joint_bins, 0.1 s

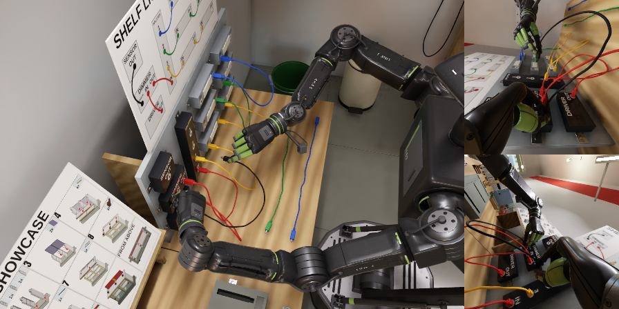R joints 101 27 -109 101 -23 -24 88, 576 83 206, 75 39 -54, 4 78 62, 1, tips 15 36 124, 16 59 126, 7 45 63, -10 44 56, -22 42 50. L joints 62 21 5 58 69 -91 -104, 673 259 186, 69 -26 -67, 12 96 -25, 1, tips 17 -36 124, 16 -59 126, 7 -46 63, -10 -43 55, -22 -42 50. Torso joints 347. Base. Camera 364 675 1066, 20 -56 -80, -96 -28 -5

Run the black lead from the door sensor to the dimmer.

128 128 128 128 128 128 128 0 128 128 128 128 128 128 128 128 128 128 128 128 128 128 128 128 128 128 128 128 128 128 14 128 130 128 128 126 128 128 128 128 128 128 128 128 128 128 128 128 128 128
